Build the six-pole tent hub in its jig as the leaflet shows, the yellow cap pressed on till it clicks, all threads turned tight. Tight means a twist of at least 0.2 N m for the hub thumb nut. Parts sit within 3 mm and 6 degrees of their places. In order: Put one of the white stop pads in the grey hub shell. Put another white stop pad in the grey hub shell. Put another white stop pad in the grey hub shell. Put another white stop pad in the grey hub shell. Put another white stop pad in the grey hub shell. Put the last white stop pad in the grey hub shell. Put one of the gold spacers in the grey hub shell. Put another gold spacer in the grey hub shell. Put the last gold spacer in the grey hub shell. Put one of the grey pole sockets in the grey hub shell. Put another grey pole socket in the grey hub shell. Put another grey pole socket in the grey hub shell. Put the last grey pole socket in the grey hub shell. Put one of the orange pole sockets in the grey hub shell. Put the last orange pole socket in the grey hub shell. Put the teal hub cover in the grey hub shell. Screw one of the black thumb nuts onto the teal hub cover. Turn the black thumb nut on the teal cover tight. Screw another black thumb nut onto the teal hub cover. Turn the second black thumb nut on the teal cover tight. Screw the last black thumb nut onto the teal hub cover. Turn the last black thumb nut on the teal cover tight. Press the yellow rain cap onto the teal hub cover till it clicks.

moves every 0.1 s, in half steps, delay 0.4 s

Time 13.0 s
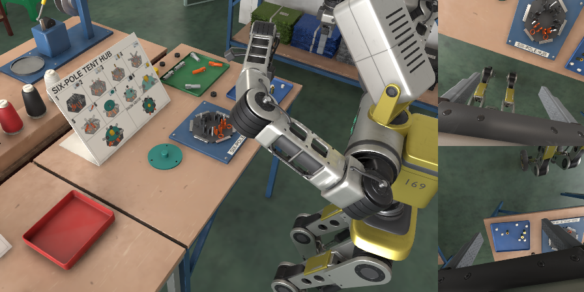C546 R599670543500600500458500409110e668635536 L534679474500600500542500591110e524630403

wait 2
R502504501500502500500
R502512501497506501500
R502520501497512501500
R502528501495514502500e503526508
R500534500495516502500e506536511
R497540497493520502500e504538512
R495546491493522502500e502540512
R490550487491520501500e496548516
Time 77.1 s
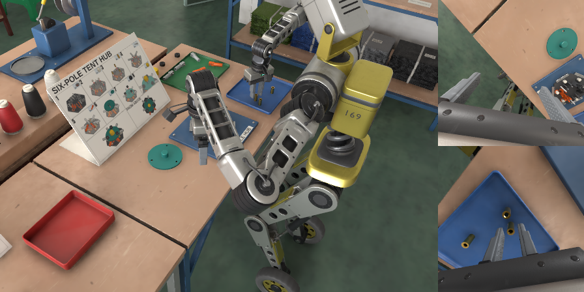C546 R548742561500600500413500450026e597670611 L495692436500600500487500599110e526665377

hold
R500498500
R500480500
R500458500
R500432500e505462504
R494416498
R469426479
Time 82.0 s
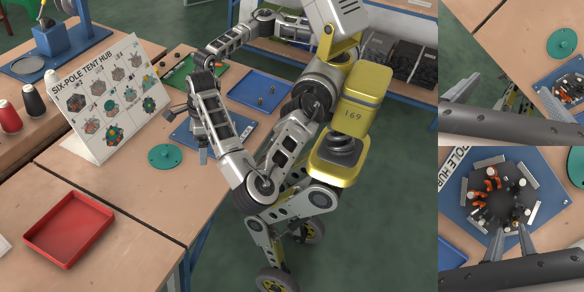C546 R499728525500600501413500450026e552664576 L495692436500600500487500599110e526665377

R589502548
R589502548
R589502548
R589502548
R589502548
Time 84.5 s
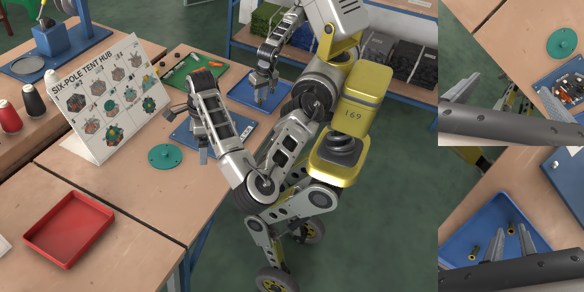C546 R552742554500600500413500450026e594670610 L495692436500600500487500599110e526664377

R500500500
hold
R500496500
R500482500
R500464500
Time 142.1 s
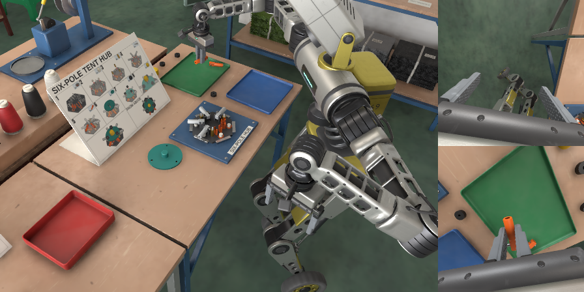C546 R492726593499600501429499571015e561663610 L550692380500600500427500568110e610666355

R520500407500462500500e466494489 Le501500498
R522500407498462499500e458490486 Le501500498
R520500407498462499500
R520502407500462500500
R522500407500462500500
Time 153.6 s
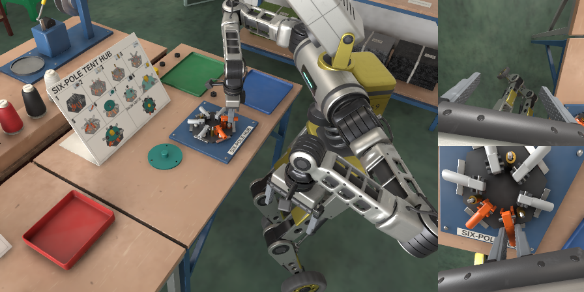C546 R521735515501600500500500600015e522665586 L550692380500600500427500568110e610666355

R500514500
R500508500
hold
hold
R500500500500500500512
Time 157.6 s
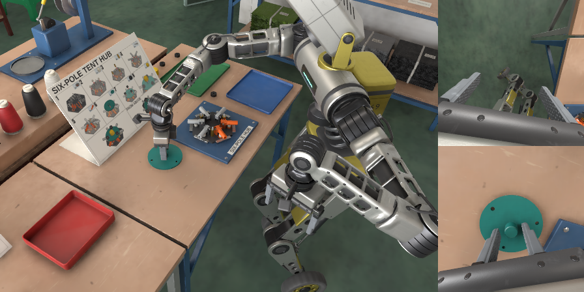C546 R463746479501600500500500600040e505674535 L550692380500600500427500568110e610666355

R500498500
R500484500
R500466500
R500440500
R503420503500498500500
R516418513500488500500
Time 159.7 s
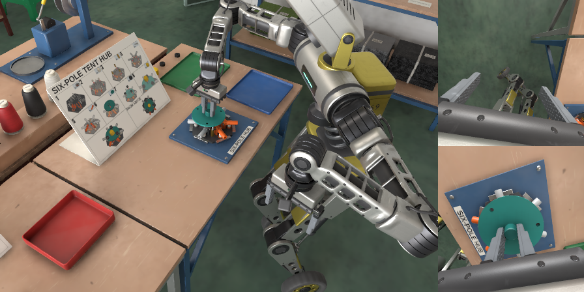C546 R502726514499600500414499551023e520661583 L550692380500600500427500568110e610666355

R500500500
hold
hold
R498504499
R498512499
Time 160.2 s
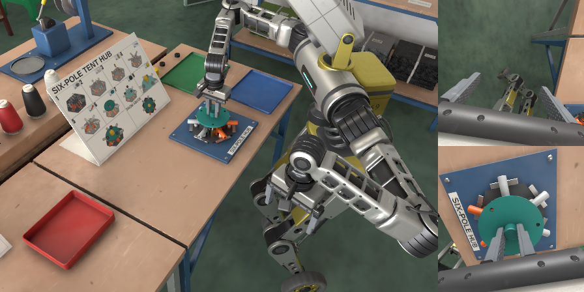C546 R504729515500600500412500547023e521663585 L549692380500600500427500568110e610666355

R500516500500502500500e497500497
R500514500
R500512500
R500514500
hold
hold
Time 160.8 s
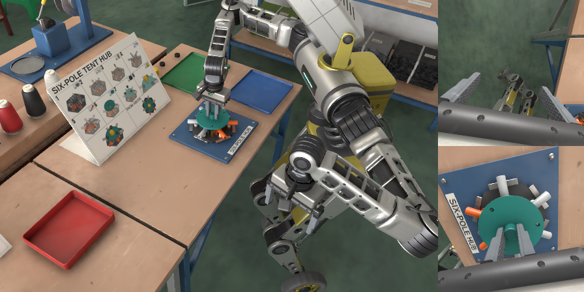C546 R504732515500600500412500548023e520663584 L549691380500600500427500568110e610666355

hold
R500500500500500500514
hold
hold
hold
R500492500
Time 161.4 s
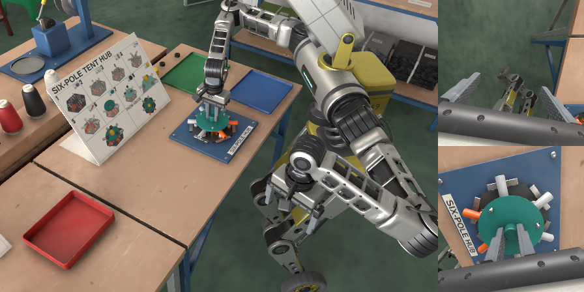C546 R504734515500600500412500548025e520664584 L550692380500600500427500568110e610666355

R502474501
R501460520500490500503
R500456549500472500500
R502466576500458500500
R502484591500448500500
R503498600500444500500
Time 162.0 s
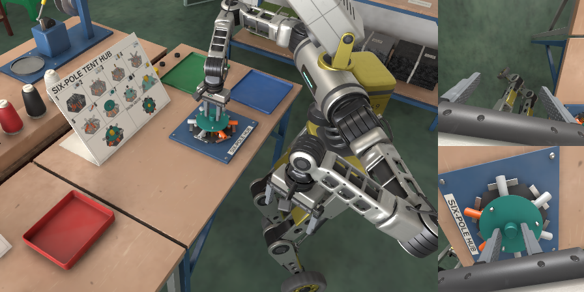C546 R504730516500600500412500547037e521662586 L549692380500600500427500568110e610666355

R502500602500442500500
R502500602502442501500
R502500602502442501500
R502506598501444498500
R501516591501448498500
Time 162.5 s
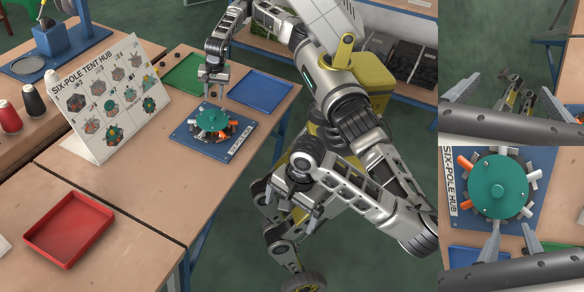C546 R504724539500600499400500505040e542662603 L549692380500600500427500568110e610666355

R501532567502462501500
R501552535502480501500
R500556511500492500500
R499542502
R500524500
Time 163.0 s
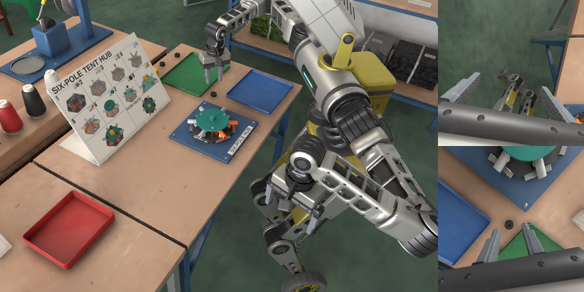C546 R505727565500600500410500456040e561663610 L550692380500600500427500568110e610666355

hold
R500502500
hold
hold
R500516500
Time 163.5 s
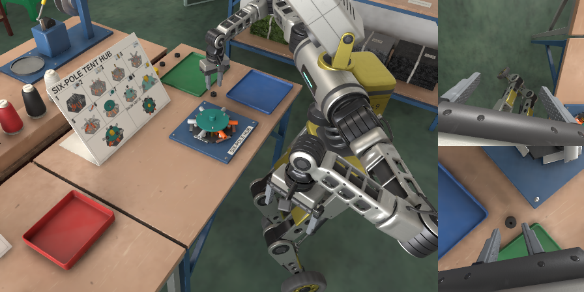C546 R505737567500600499413500450040e561664610 L550692380500600500427500568110e610666355

R500534500
R500542500501500498500
R500538500
R500526500
R500514500502500501460
hold
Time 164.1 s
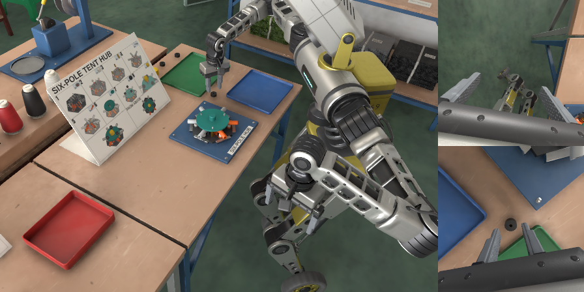C546 R505742567500600500413500450040e559665609 L550692380500600500427500568110e610666355

hold
hold
R500498500
R500482500
R500462500
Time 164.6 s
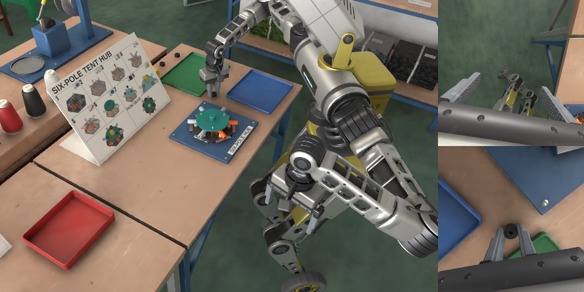C546 R505747567500600501413501450024e557665609 L550692380500600500427500568110e610666355

R500436500
R499418497500496500500
R496414483500484500500
R492424467500468500500
R485454445500446500500
R479484427501428498500e433488478 Le501500498
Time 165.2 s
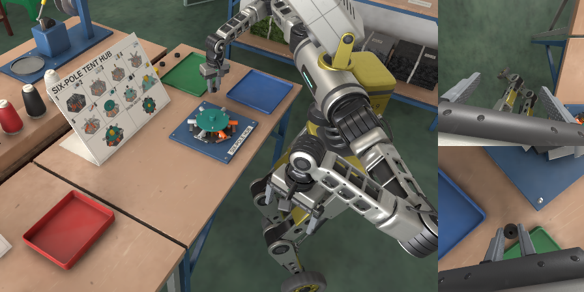C546 R505734567500600501414500449024e561664610 L550692380500600500427500568110e610666355

R479498418501420498500e422488469
R477498418500418500500e425486466
R479500416498420499500
R477500418498420499500
R479502418500418500500
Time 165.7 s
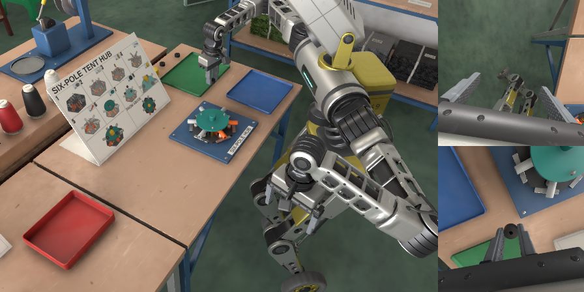C546 R501723551500600501452501412024e548661605 L549692380500600500427500568110e610666355

R480502419499422502500
R482514431497434501500
R486530449498448499500
R491532473500470500500e477504476
R497528490 Le503494499
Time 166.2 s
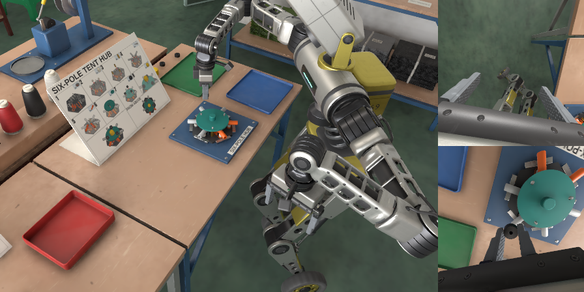C546 R496723531500600501520501402024e528660592 L549691380500600500427500568110e610666355

R501514498499498502500
hold
hold
hold
R498504499
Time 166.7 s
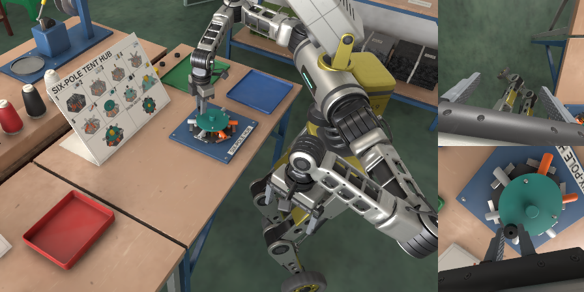C546 R493730521500600500550500413024e522661586 L550691380500600500427500568110e610665355

R497508501501502498500
R498510499
R500510500
hold
R500502500
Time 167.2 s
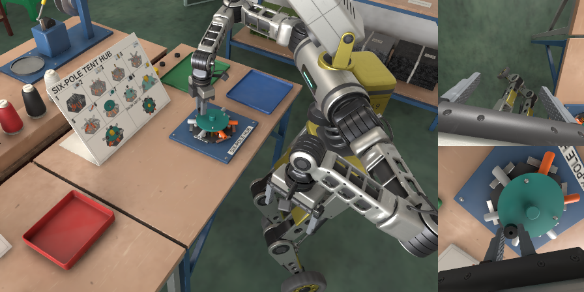C546 R493731521500600500550500413024e522661586 L550692380500600500427500568110e610665355

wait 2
R500502500500550500500
R500502500500598500500
R499502502499616502500
R499502502499618502500
R500502500500618500500
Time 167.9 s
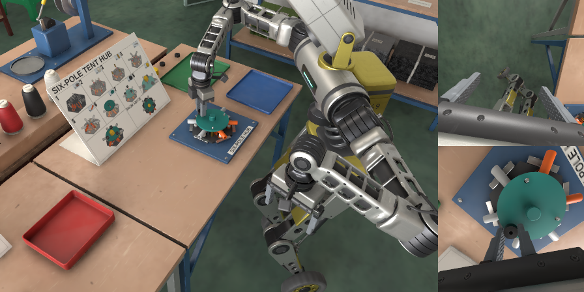C546 R493732521500600500545500411024e521662586 L550692380500600500427500568110e610665355

R500502500500618500500e498498499
R500502500500618500500
R500502500500618500500
R500502500500618500500
R500502500500618500500
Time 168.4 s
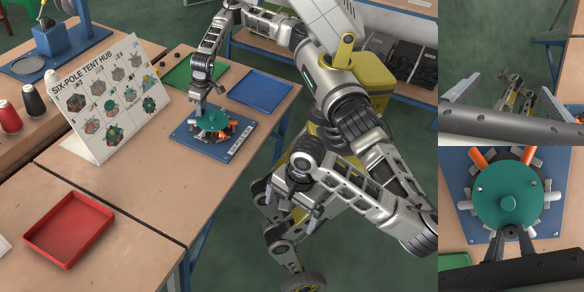C546 R493733522500600500442500419024e522663586 L550692380500600500427500568110e610665355

R500502500500618500500e500502500
R500502500500618500500
R500502500500618500500
R500502500500618500500
R500502500500618500500e500502500
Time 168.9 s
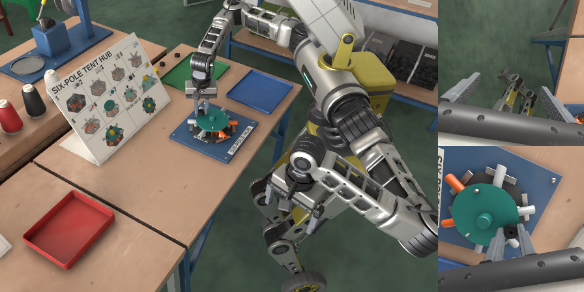C546 R493733522500600500401500516024e522664586 L550692380500600500427500568110e610665355

R500502500500618500500
R498502499500618500500
R498502499500618500500e497498497
R498502499500618500500
R498502499500618500500
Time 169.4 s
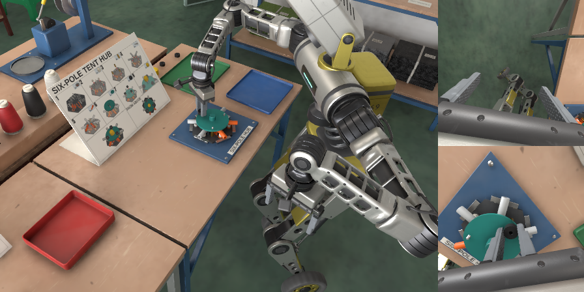C546 R493733521500600500471500596024e522665587 L550692380500600500427500568110e610666355

R498502499500618500500
R498502499500618500500
R498502499500618500500
R498502499500602500510e500502500
R499502502500518500500
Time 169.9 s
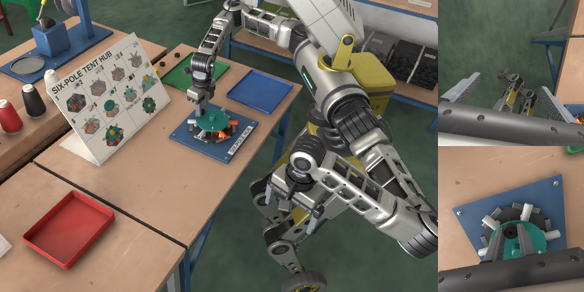C546 R493733521500600500573500569024e522666586 L550691380500600500427500568110e610666355

R499502502500430500500
R500500500500390500500
R500498500500382500500e497490497
R500500500500382500500
R500500500500382500500
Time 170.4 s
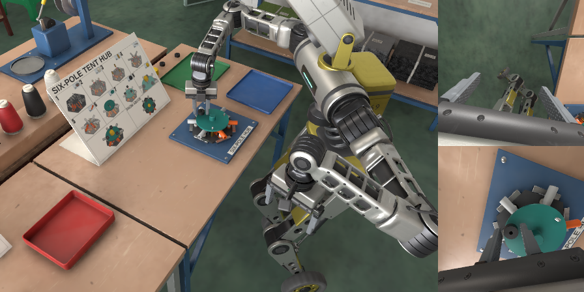C546 R493733521500600500599500516034e522667586 L550692380500600500427500568110e610665355

R500500500500382500500
R500500500500382500500
R500500500500382500500e501492503
R500500500500382500500
R500500500500382500500
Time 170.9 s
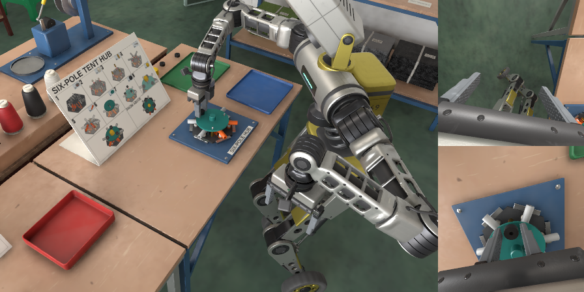C546 R493733521500600500530500595034e522666586 L550692380500600500427500568110e610666355

R500500500500382500500
R500500500500382500500e498490499
R500500500500382500500
R500498500500382500500
R500500500500382500500
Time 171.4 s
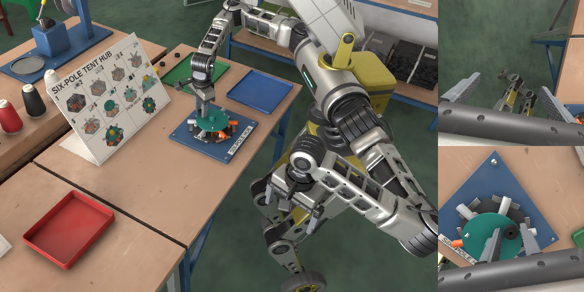C546 R493733521500600500428500569034e522665586 L550692380500600500427500568110e610665355

R500502500500382500500
R500500500500382500500
R500500500500382500500e498492499
R500500500500382500500
R500500500500382500500
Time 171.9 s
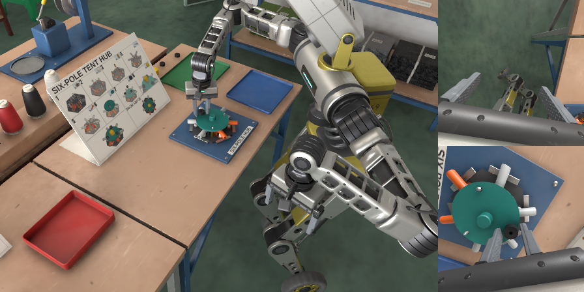C546 R493733521500600500406500465034e522664586 L550691380500600500427500568110e610665355

R500500500500384500500
R500500500500384500500
R500500500500382500500e496494499
R500500500502382501500
R498500499502390501500
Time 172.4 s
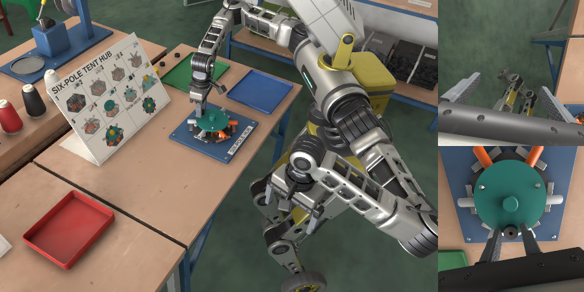C546 R493733521500600500490500401034e522663586 L549692380500600500427500568110e610665355

R500500500500430500500
hold
hold
hold
R500500500500550500466
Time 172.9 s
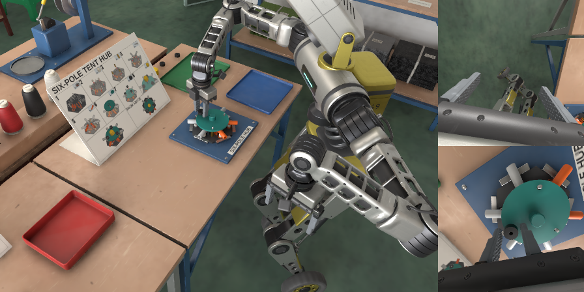C546 R493733521500600500581500441034e522663586 L550692380500600500427500568110e610665355

R500500500500598500500e497500501
R500500500500616500500
R500500500500618500500
R500500500500618500500e498500499
R500500500500618500500
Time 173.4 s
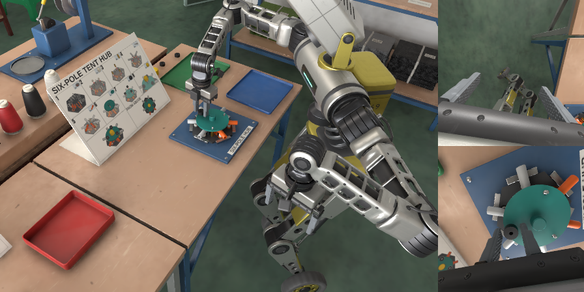C546 R493733521500600500566500425025e522663586 L550692380500600500427500568110e610665355

R500500500500618500500
R500500500498618499500
R500500500498618499500e500500500
R500500500500618500500
R500500500500618500500
